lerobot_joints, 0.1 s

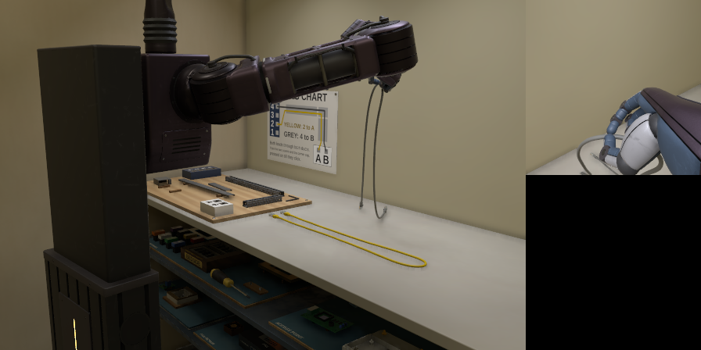R joints 111 48 -97 103 61 -62 133, 619 -136 1246, 51 62 -60, 68 -71 -16, 0, tips 15 29 91, 17 41 92, 6 38 52, -9 37 47, -19 35 42. Torso joints 737. Base. Camera -539 -911 1287, 68 71 -20, 72 -69 0
{"j1.pos": 110.9, "j2.pos": 48.1, "j3.pos": -96.6, "j4.pos": 102.6, "j5.pos": 60.6, "j6.pos": -62.0, "j7.pos": 132.8, "grip.pos": 0, "thumb_x.pos": 14.9, "thumb_y.pos": 28.8, "thumb_z.pos": 91.3, "index_x.pos": 17.1, "index_y.pos": 41.3, "index_z.pos": 91.9, "middle_x.pos": 5.6, "middle_y.pos": 37.9, "middle_z.pos": 52.4, "ring_x.pos": -8.8, "ring_y.pos": 36.6, "ring_z.pos": 46.7, "little_x.pos": -18.5, "little_y.pos": 34.9, "little_z.pos": 42.4, "t1.pos": 736.6, "forward.pos": 0.0, "left.pos": 0.0, "turn_left.pos": 0.0}

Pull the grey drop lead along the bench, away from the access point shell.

{"j1.pos": 112.0, "j2.pos": 42.0, "j3.pos": -94.2, "j4.pos": 98.9, "j5.pos": 60.2, "j6.pos": -64.7, "j7.pos": 137.2, "grip.pos": 0, "thumb_x.pos": 15.4, "thumb_y.pos": 35.8, "thumb_z.pos": 87.4, "index_x.pos": 17.7, "index_y.pos": 34.3, "index_z.pos": 87.4, "middle_x.pos": 5.6, "middle_y.pos": 37.9, "middle_z.pos": 52.8, "ring_x.pos": -8.9, "ring_y.pos": 36.7, "ring_z.pos": 46.7, "little_x.pos": -18.1, "little_y.pos": 34.8, "little_z.pos": 42.9, "t1.pos": 736.4, "forward.pos": 0.0, "left.pos": 0.0, "turn_left.pos": 0.0}
